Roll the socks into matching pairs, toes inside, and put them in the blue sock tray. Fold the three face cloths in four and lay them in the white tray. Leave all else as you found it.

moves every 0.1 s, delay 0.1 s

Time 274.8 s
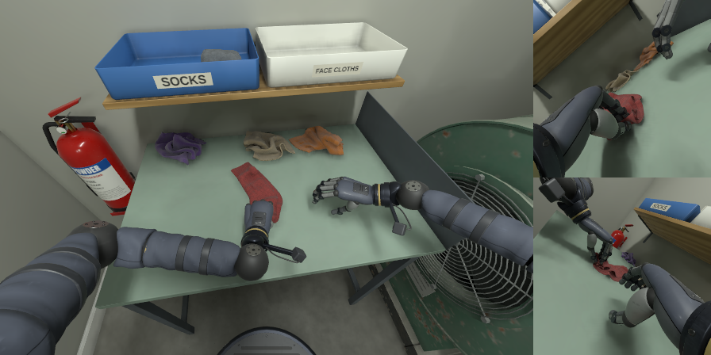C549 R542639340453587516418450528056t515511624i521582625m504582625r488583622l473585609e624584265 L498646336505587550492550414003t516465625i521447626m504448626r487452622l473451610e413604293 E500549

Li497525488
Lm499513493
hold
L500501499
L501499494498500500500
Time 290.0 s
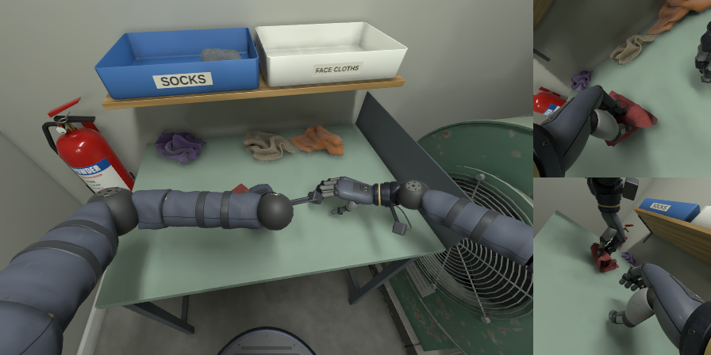C549 R542638340453587516418450528056t515511624i521582625m504582625r488583622l473585609e624584264 L496638337499600504530504405006t515470625i522448626m503450626r488453622l472451609e423591304 E500549

L495494509483497494500
L495496509483497494500
L495497509483497494500t505456479
L494497509484496494500
L494497509484496493500e497496501
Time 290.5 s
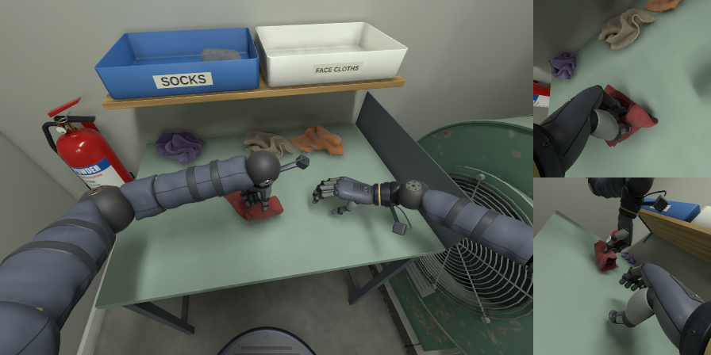C549 R542638340453587516418450528056t515511624i521582625m504582625r488583622l473585609e625584264 L494635341512595470535468412006t515471625i522449626m503451626r488453622l472451609e421590304 E500549

L494498510484496493500
L494498511484496493500
L495499509486496494500
L496500506490497496500
L497500503495499498500
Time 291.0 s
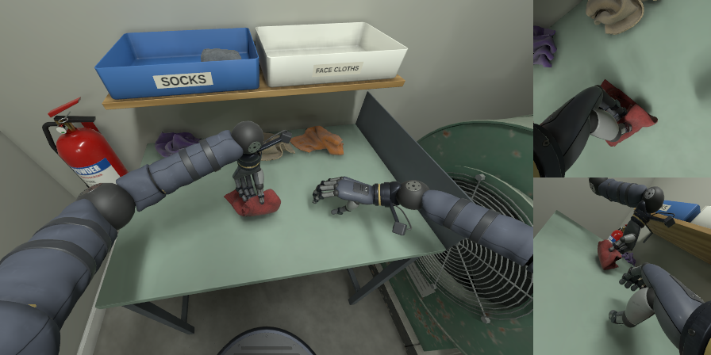C549 R542638340453587516418450528056t515511624i521582625m504582625r488583622l473585609e625584264 L492634345524583449535444425006t515471625i522449626m503451626r488454621l472451609e422589305 E500549

hold
hold
hold
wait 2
L500500500499499500500
hold
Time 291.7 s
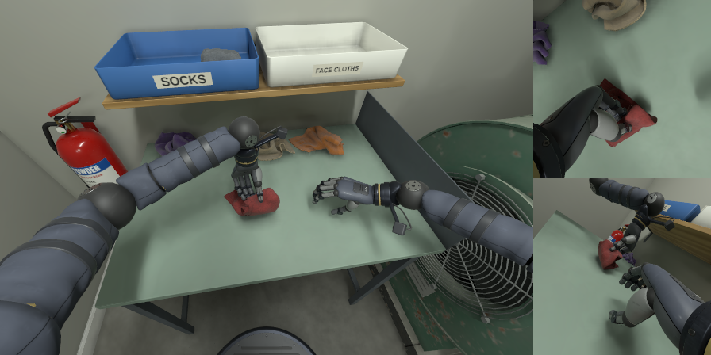C549 R542638340453587516418450528056t515511624i521582625m504582625r488583622l473585609e625584264 L491634345526581447535441427006t515471625i522449626m503451626r488454621l472451609e422589305 E500549

hold
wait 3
L498501502497499498500
L495503505494497497500
L493505508492495496500
L491507509490493495500
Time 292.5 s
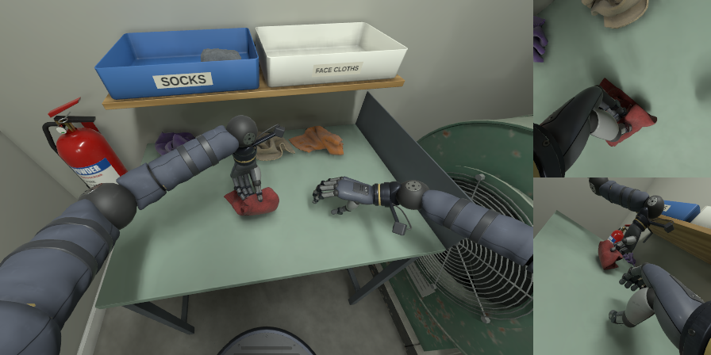C549 R542638340453587516418450528056t515511624i521582625m504582625r488583622l473585609e624584265 L490634346529577444536436432006t515471625i522449626m503451626r488454621l472451609e422589305 E500549

L491508508491492495500
L491508507494492496500
L491508506496493497500
L490509506497493498500
L491509505500493500500
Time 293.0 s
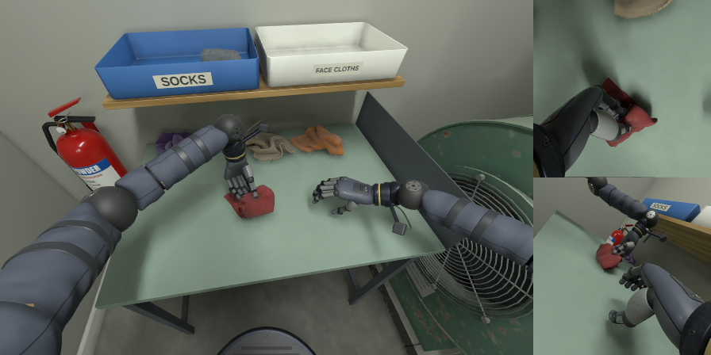C549 R542638340453587516418450528056t515511624i521582625m504582625r488583622l473585609e625584265 L486638350543567439539426445006t515471625i522449626m503451626r488454621l472451609e422591304 E500549

L493509504503493502500
L495507502503495503500
L496505501502496502500
hold
hold
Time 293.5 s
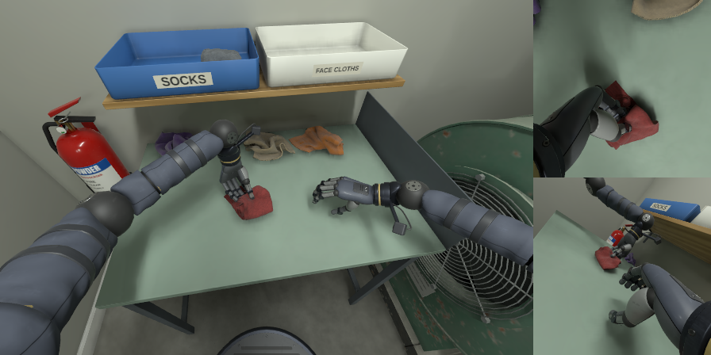C549 R542638340453587516418450528056t515511624i521582625m504582625r488583622l473585609e625584265 L483642352547570446546429447006t515471625i522449626m503451626r488454621l472451609e419593302 E500549

hold
hold
L500500500
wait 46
L502497498t505456480i497523489r500503498l500499500
L504495497t503470488i498511495m501501497r499494500l499494501
L502498500t501494497i500488501m500482501r499481501l498480501
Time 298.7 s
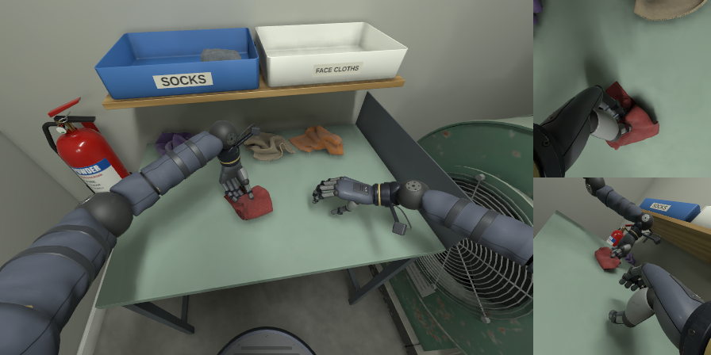C549 R542638340453587516418450528056t515511624i521582625m504582625r488583622l473585609e625584264 L484641352547570446546429447006t515471625i521449626m503451626r488454621l472451609e420593303 E500549

L499502502501500501500t501511499i500477500m500472501r498472501l500473500
L497503503506500505500t500516500i500479499m501478499r500476500l501481499
L497501503512500510500t500519500i500481497m501485498r501487499l501491499
L497499503514500512500t500508500i500492499m501492498r502495499l501495499
L498499502514500512500t500501500i500497500r501499500e497493503
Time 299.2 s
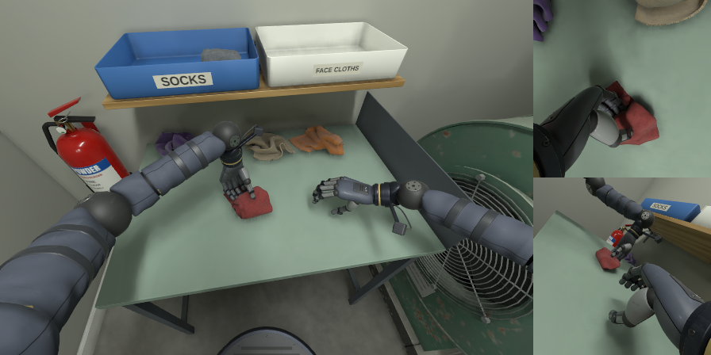C549 R542638340453587516418450528056t515511624i521582625m504582625r488583622l473585609e625584264 L483642353539580455552440439046t515484624i521424625m504424625r487424622l472425610e419592303 E500549

L498499502514500512500i500501500
L498500502514500513500t500498500i500502500m499500500
L499500501514500512500t500495499i500501500m499500500r500503500l500502500
L500499501513500511500t501490499i500503500m500502500
L499499501509500508500t501485498i500505500m500503500
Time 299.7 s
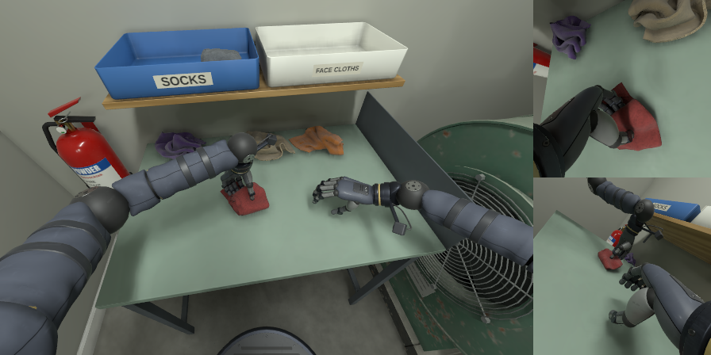C549 R542638340453587516418450528056t515511624i521582625m504582625r488583622l473585609e624584265 L481642355519596478562471427045t515481624i521424625m504420624r488424622l472423609e419590304 E500549

L499500501505500505500t500501501i500500501m500500501
L498501502504500503500t500499500i500503500m500502500r500503500l500503500
L498500502503500502500t500498500i500504500m500503500r500504500l500504500
L498500502502500502500t500496499i500504499m500503500
L499500501502500502500t500499500r500503500l500503500
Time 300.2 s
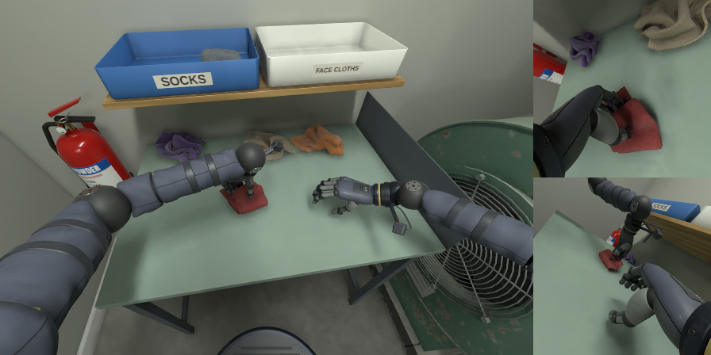C549 R542638340453587516418450528056t515511624i521582625m504582625r488583622l473585609e625584265 L480642357511599487564483425031t516473623i521430625m504425625r488429622l472427609e420590304 E500549

Lm500501500r500503500l500503500
hold
L499500500t500501500
Lt500501500
Lt500501500
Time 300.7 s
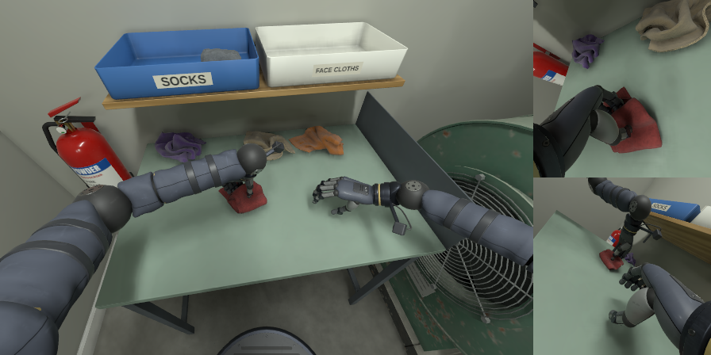C549 R542638340453587516418450528056t515511624i521582625m504582625r488583622l473585609e625584265 L480642357510599488564485425032t515475624i521430625m504425625r488432622l472430609e420590304 E500549

Li500499501
L500497500501500501500t500501501
L501492499503501502500
L502487498505502504500
L502485496506503505500t500499500i500501500r500501500l500501500
L505485494507505506500
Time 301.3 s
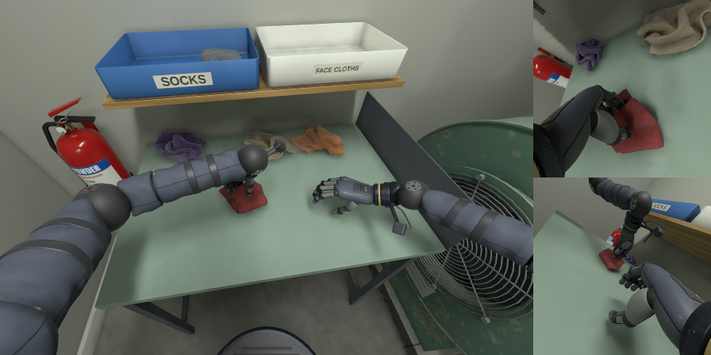C549 R542638340453587516418450528056t515511624i521582625m504582625r488583622l473585609e625584264 L480638356505600495563493423034t515476625i521429626m504425625r488432622l472430609e420588305 E500549

L508486490508505506500m500501501
L511488486508505505500t500507500i500494500m500498501r500490500l500491500
L513491483507505505500i500494500m500498500
L514494482507506505500e509497504
L513497482507506505500
